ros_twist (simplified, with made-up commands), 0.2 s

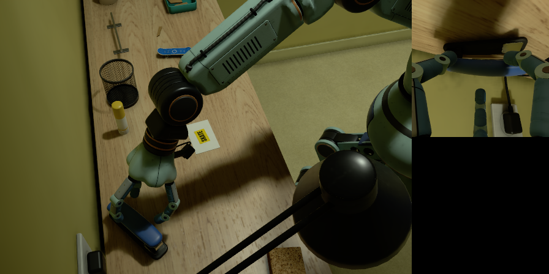R 344 653 66, 9 47 -88, -71 65 27, 71, tips 0 -44 147, 38 22 147, -38 22 147. Camera 41 890 769, 32 -51 -80, -85 -53 0

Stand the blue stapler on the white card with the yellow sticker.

twist: {linear: {x: 0.010, y: 0.041, z: -0.085}, angular: {x: 0.00, y: 0.00, z: 0.00}}
gripper: {position: 0.062}
thumb: {thumb_x: 0.000, thumb_y: 0.024, thumb_z: -0.007}
index: {index_x: -0.035, index_y: -0.019, index_z: -0.004}
middle: {middle_x: 0.035, middle_y: -0.019, middle_z: -0.004}
